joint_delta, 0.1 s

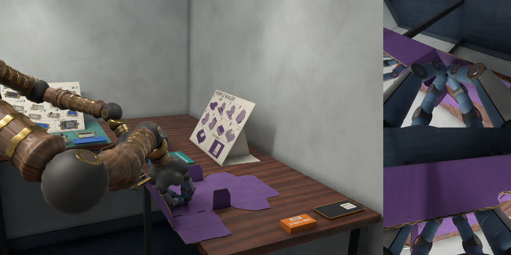R joints 56 64 -103 111 42 -65 24, 715 -174 18, 46 16 -87, 66 59 46, 0, tips 0 -7 173, 9 2 175, 0 11 177, -10 2 176. L joints 54 64 -105 108 67 -42 5, 671 33 39, 29 -62 -73, -52 54 -66, 4, tips 0 12 179, 13 0 180, 0 -12 179, -13 0 180. Torso joints 345. Base. Camera 260 -1126 538, 44 86 -25, 89 -45 1

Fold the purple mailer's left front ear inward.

R497495496491494506499500t500517489i467498475m500465473r532498474 L449514535410689475384499t500500500i499500499m500500500r501500499 T499 B500500500
